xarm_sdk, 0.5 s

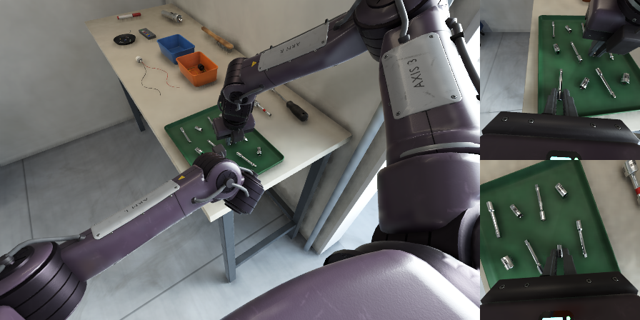R 597 -328 21, 33 -8 -94, -24 -97 0, 11. L 483 -220 23, 71 -12 -70, -16 -99 0, 11. Camera 121 -46 577, 54 -36 -76, -55 -83 0
right.set_servo_cartesian([597.0, -328.4, 20.8, -180.0, -19.8, -13.8])
right.set_gripper_position(86)
left.set_servo_cartesian([483.4, -220.3, 23.2, -180.0, -45.9, -9.3])
left.set_gripper_position(85)

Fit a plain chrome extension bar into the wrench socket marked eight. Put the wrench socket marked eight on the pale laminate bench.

right.set_servo_cartesian([594.7, -324.5, 65.7, -178.1, -21.0, -10.3])
right.set_gripper_position(0)
left.set_servo_cartesian([494.9, -217.3, 77.9, -173.2, -47.8, -24.2])
left.set_gripper_position(1)
